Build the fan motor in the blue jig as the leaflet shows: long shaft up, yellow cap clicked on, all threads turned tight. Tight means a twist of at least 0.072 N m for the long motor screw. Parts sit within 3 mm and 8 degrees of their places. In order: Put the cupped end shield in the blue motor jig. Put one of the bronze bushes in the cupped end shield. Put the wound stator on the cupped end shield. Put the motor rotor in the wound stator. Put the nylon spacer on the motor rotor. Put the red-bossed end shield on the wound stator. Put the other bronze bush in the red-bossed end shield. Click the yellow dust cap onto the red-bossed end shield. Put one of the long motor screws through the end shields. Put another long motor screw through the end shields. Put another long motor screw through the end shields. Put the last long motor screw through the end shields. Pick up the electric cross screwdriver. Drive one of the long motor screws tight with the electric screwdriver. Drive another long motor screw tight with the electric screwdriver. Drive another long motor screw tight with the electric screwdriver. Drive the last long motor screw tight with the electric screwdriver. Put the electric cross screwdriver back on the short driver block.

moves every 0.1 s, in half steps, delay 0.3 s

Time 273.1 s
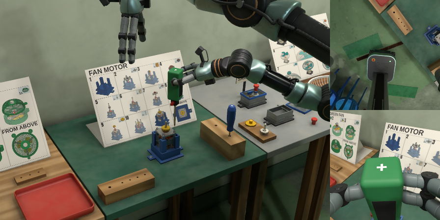C530 R511670591416540537541502591036t500472629i512525630m488525630e630671553 L483610514502600499521501598126t500575645i512426647m488426647e539569465

R497506497
R497510497
R497510497502500501500
R497508497
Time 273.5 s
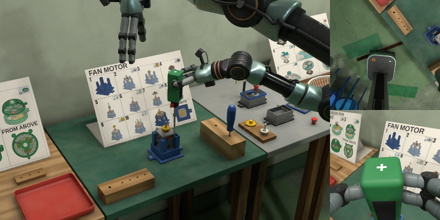C530 R511670591416540537541502591036t500472629i512525630m488525630e630671553 L483610514502600499521501598126t500575645i512426647m488426647e539569465

R497510497
R497510497
R497514497
R497516497
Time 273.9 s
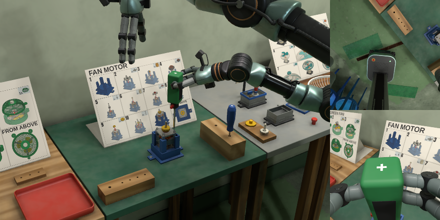C530 R511672591416539537541502591036t500472629i512525630m488525630e631671552 L483610514502600499521501598126t500575645i512426647m488426647e539569465

R497516500
R497516500
hold
R496518499
